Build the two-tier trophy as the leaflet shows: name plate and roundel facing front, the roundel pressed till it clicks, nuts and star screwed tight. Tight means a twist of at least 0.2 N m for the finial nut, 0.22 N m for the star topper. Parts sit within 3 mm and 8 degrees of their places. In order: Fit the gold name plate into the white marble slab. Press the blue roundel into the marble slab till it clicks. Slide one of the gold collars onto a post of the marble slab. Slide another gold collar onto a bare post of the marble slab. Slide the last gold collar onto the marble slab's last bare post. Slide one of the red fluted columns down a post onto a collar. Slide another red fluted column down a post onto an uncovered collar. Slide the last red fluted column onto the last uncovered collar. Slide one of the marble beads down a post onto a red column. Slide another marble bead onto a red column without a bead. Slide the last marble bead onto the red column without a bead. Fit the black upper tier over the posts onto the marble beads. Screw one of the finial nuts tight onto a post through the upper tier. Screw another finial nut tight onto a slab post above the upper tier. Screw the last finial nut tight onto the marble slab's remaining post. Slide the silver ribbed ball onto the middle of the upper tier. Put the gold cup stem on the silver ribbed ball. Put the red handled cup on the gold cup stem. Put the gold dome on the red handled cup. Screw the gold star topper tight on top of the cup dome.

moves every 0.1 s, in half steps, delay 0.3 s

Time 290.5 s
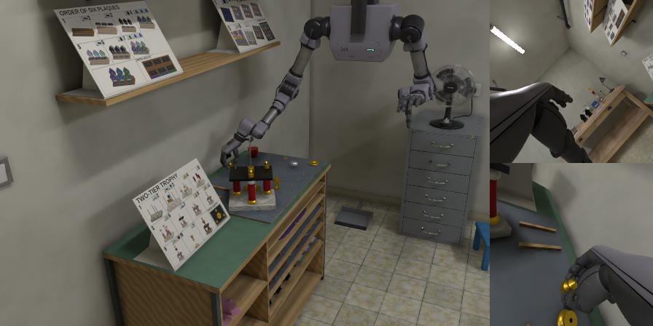C522 R468719782501600500406501466019t515530624i522565625m505563626r488543556l472540551e548638839 L651633684469565431547574548096t515512623i526395624m505394625r484394622l460398603e712636799

R502488484500490500500
R505476470500480500500
R504466456500470500500
R507462450500464500500
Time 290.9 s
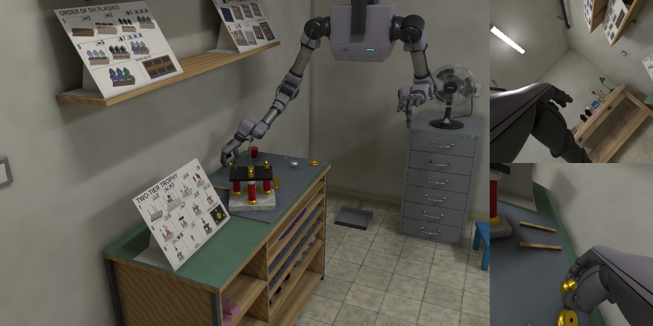C522 R468719782501600500406501466019t515530624i522565625m505563626r488543556l472540551e548638839 L651633684469565431547574548096t515512623i526395624m505394625r484394622l460398603e712636799

R506460446500464500500
R507458444500462500500
R507458444500462500500
R508458446500462500500t502522492i499488496m500488495
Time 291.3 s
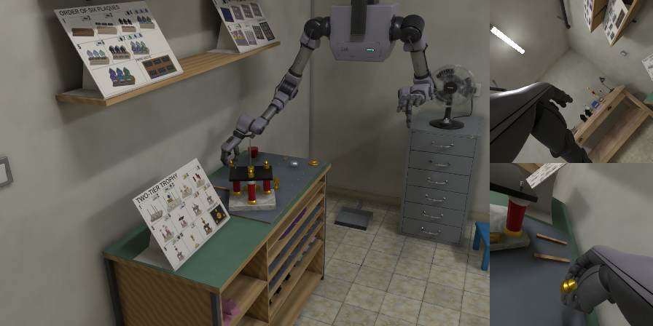C522 R470712773500600500416500446019t515530624i522565625m505563626r488543556l472540551e546637839 L651633684469565431547574548096t515512623i526395624m505394625r484394622l460398603e712636799

R508458446500462500500t502525491i499487495m500487494
R507458444500462500500t502522492i499488496m500488495
R506460448500464500500t503524491i499487496m500487495
R506458446500464500500t502519494i499490497m500490496
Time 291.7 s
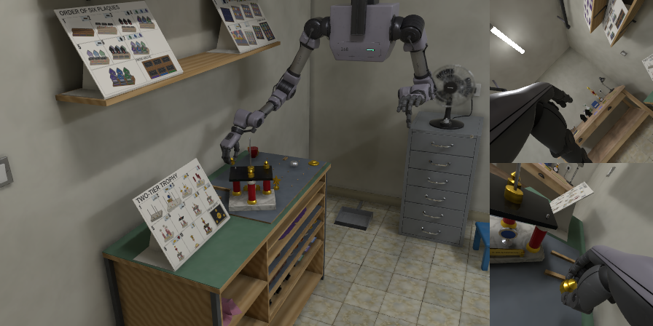C522 R472704761500600500433500426019t515530624i522565625m505563626r488543556l472540551e543636836 L651633684469565431547573548096t515512623i526395624m505394625r484394622l460398603e712636799

R506460446500464498500t503522492i499489496m500488495
R507462444498462498500t502520494i499490497m500489496l500501499
R507466444498462500500i499489497
R507472442500464500500t503523492i499488496m500488495
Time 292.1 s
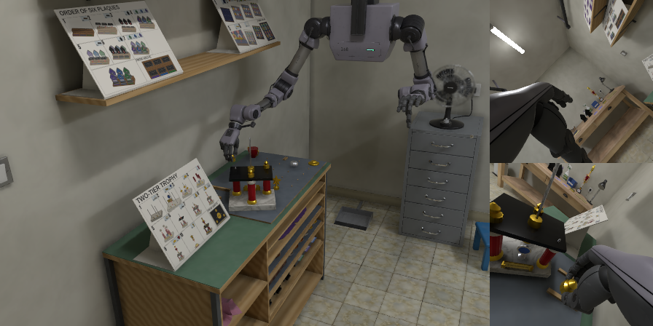C522 R473695749499600501458500409019t514530624i522565625m505563626r488543556l472540551e538634829 L651633684469565431547573548096t515512623i526395624m505394625r484394622l460398603e712636799

R510480439500464500500t503522493i499489497
R509488434500462500500t503520494i499490497m500490496
R509494434500462500500t503521493m500489496
R508498436500466500500t503524492i499488496m500488495
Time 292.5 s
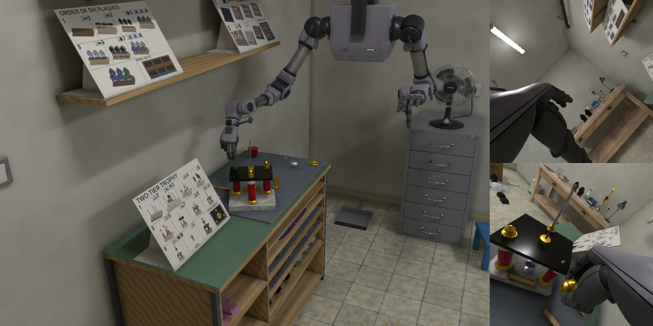C522 R475689738499600500480500402019t514530624i522565625m505563626r488543556l472541550e535632821 L651633684469565431547574548096t515512623i526395624m505394625r484394622l460398603e712636799

R505508452500474500500t503526490i499487495m500487494
R505514470500482500500t503528489i499486495m500486493
R503510488m500486494
Rt502520493i499490497m500490496
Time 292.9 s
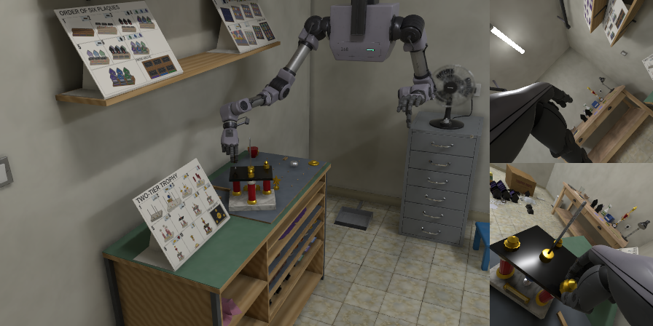C522 R477689724499600500507500400019t515530624i522565625m505563626r488543556l472541550e532626801 L651633684469565431547574548096t515512623i526395624m505394625r484394622l460398603e712636799

Rt502519494
R498500500
hold
hold
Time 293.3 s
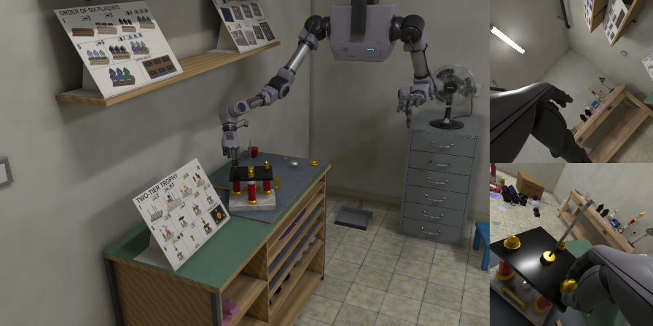C522 R477690723499600500511500401019t515530624i522565625m505562626r488543556l472541550e531625799 L651633684469565431547574548096t515512623i526395624m505394625r484394622l460398603e712636799

R500508500502500502500
R500516498501500506500
R502518498
R502516500
R500510502
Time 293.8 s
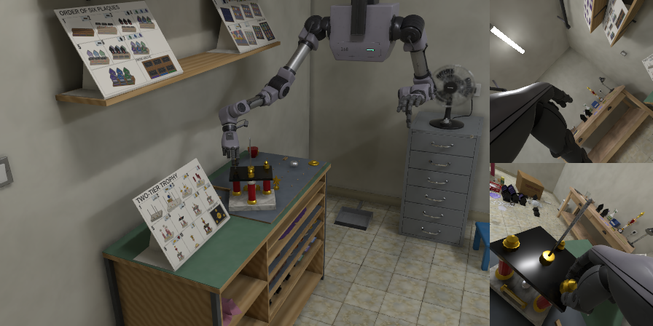C522 R477691723498600500511500401019t515530624i522565625m505562626r488543556l472541550e532625798 L651633684469565431547573548096t515512623i526395624m505394625r484394622l460398603e712636799

Rt503521493
Rt503520493i499491497
hold
Rt502520494
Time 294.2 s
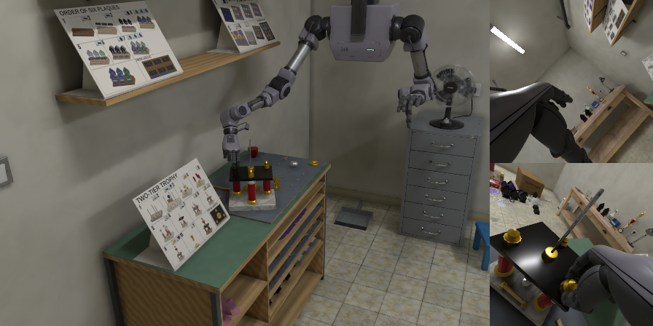C522 R477694722496600500511500401019t515530624i522565625m505562626r488543556l472541550e533625797 L651633684469565431547574548096t515512623i526395624m505394625r484394622l460398603e712636799

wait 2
R500502502
hold
Rt503521493i499490497
Rt503524492i499488497m500488495
Rt503527490i499487496m500487494
R500502502500524500500i499486496m500486494
R500502502500566500500
R500502502498598502500t503527489
R500502502496608501500
R500502502496608501500
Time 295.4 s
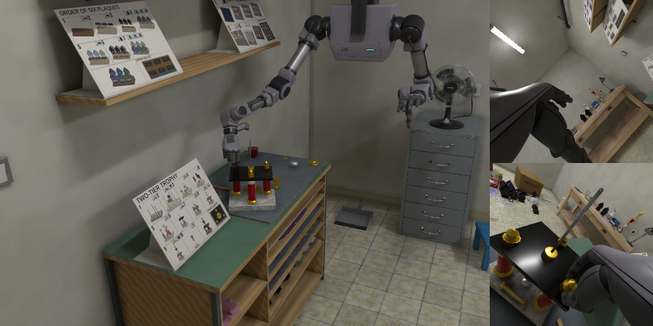C522 R477694723497600500505500400019t515530624i522565625m505562626r488543556l472541550e533626798 L651633684469565431547574548096t515512623i526395624m505394625r484394622l460398603e712636799

R500502500496608501500
R500502500497610503500
R500502500497610503500
R498502500498606502500
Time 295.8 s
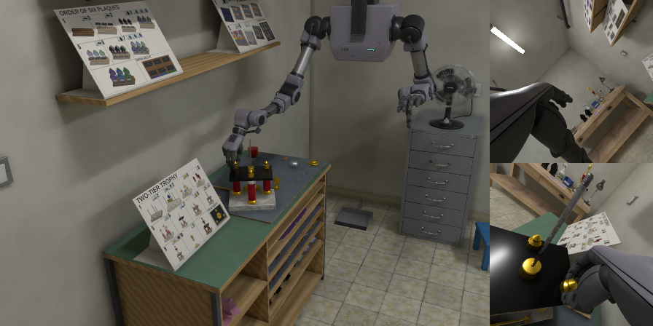C522 R477694723498600500431499428018t515531624i522565625m505562626r488543556l472541550e549635799 L651633684469565431547573548096t515512623i526395624m505394625r484394622l460398603e712636799

R498500502498572502500
hold
hold
hold
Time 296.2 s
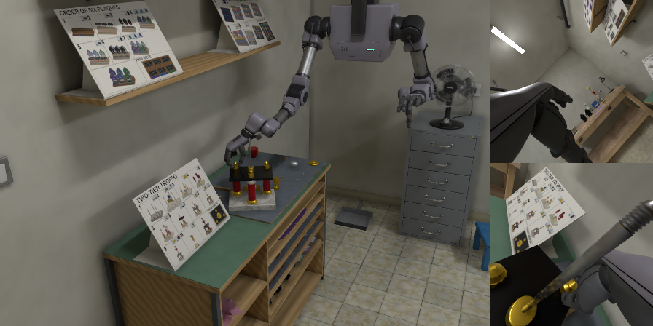C522 R477694723498600499401497485018t514530624i522564625m505562625r488543556l472541550e553633790 L651633684469565431547574548096t515512623i526395624m505394625r484394622l460398603e712636799

Rt503521493i499490497m500490496
Rt501507498i500497499m500497499
Rt500499500i500501500m500501500
hold
Ri500501500m500501500
Rt499500500i500501500m500501500
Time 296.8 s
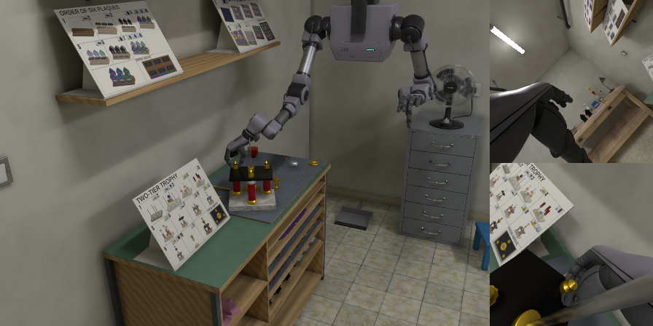C522 R477694722497600499400497499019t514529624i522564625m505562626r488543556l472541550e553631787 L651633684469565431547574548096t515512623i526395624m505394625r484394622l460398603e712636799

Rt500499500i500503500m500503500
hold
Rt500499499i500501500
R499504496501500496500i500499500
R499506494500494492500i500498500
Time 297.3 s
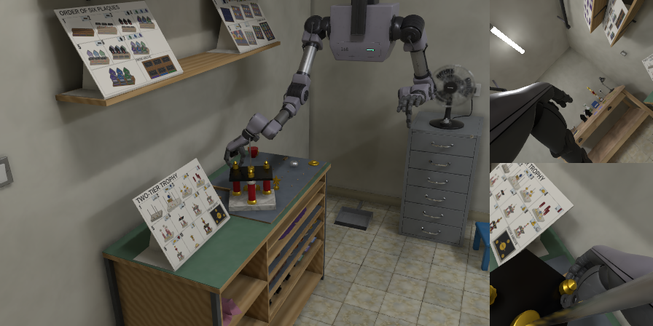C522 R477694723497600499400497499024t514526624i522567625m505564626r488543556l472541550e553631787 L651633684469565431547573548096t515512623i526395624m505394625r484394622l460398603e712636799

R499504496499454494500m500501500r500499503l500499502
R502502500501412496500t500500501r500498506l501498505
R503504505502390500500r500498506l501497505
R502500500500392500500m500501500r500499505l500499504
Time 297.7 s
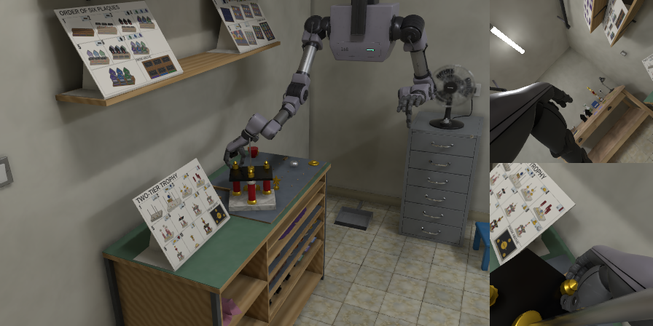C522 R477695722500600499400500495026t514525624i522567625m505566626r488543556l472541550e552631788 L651633684469565431547574548096t515512623i526395624m505394625r484394622l460398603e712636799

R502500500498392500500t501501500
R502500502498394500500t501501500i500501500m500499500r500500504l500500504
R502500502498390498500t501505500i500497500m500496500
R502502500498386498500t500505500i500496500m500495500
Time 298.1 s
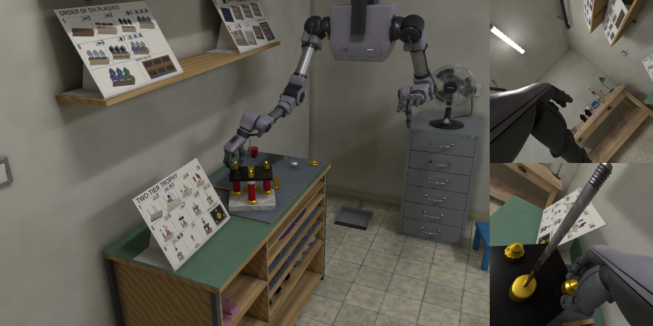C522 R477695722500600501424501435026t514525624i522566625m505567625r489540562l473538556e549634798 L651633684469565431547574548096t515512623i526395624m505394625r484394622l460398603e712636799

R502500500498434498500t500505500i500499500m500499500
R504500501498520498500t501512497i500496499m500495498r500500499l500500499
R504502501498584498500t501519494i499493498m500493497r500500497l500500497
R502502498498606500500t502519493i499491497m500492496
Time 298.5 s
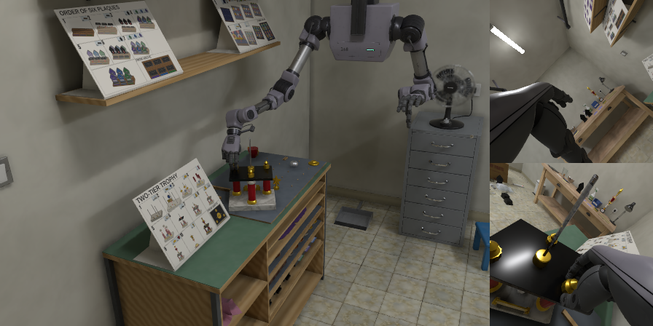C522 R477695722499600501491501400022t515528625i522566625m505564625r489540566l473538559e536628799 L651633684469565431547574548096t515512623i526395624m505394625r484394622l460398603e712636799

R501500496500608500500t503520493i499489497m500490496r500500497
R501500496500608502500t504521492i499489496m500489495r500500497l500500498
R499500496500610502500t503517495i499492498m500492497r500500498
R499500496502612502500t501506498i500497499m500498499r500500501l500500499
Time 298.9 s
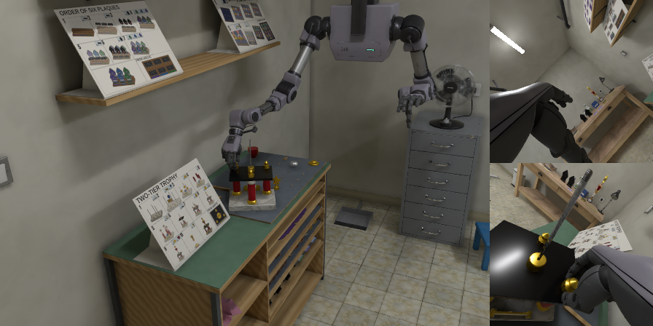C522 R477695723501600501455501411019t514531624i522566625m505564625r489540563l473538557e542632801 L651633684469565431547573549096t515512623i526395624m505394625r484394622l460398603e712636799

R499498496502600502500t499500500i500501500m500501500l500500501
R498498498502524502500
R500500498500442502500t501500500i500502500m500501500
R502500502500398500500i500502500m500501500
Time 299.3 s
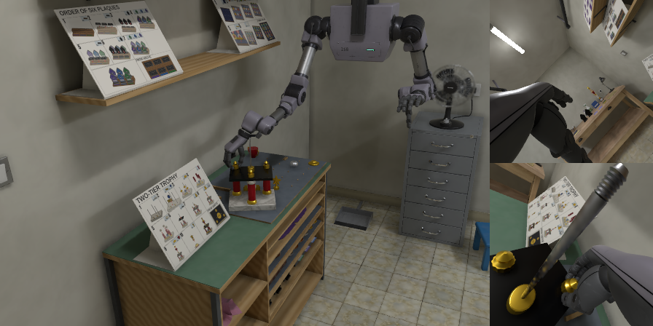C522 R477695722502600500405502468020t514529624i522565625m505563625r489540561l473538555e552633792 L651633684469565431547573548096t515512623i526395624m505394625r484394622l460398603e712636799

R502500502500392500500i500501500
R500500500500392500500i500499500
R500500500498392500500t501500500i500502501r500500503l500500503
R500500502498390500500i500499500
